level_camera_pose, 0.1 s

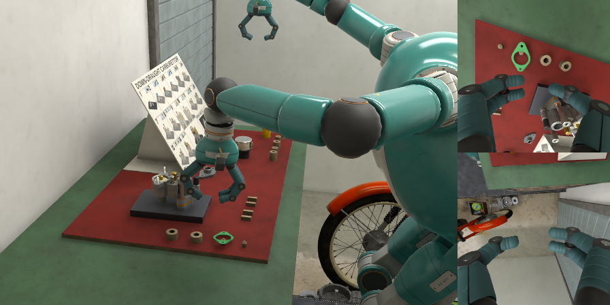R 112 312 1797, -1 100 0, -98 -1 18, 42, tips 0 -30 129, 12 29 130, -12 29 130. L -26 507 942, -8 100 0, -100 -8 -5, 34, tips 0 31 130, 12 -21 131, -12 -21 131. Base. Camera 610, 1 39 92, 100 -2 0
R528578699499600500402499518042t500500500i500500500m500500500 L493627486492600500400492495034t500500500i500500500m500500500 B500500500

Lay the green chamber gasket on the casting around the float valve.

L495629484491600498403491476027t500495499i500503500m500503500
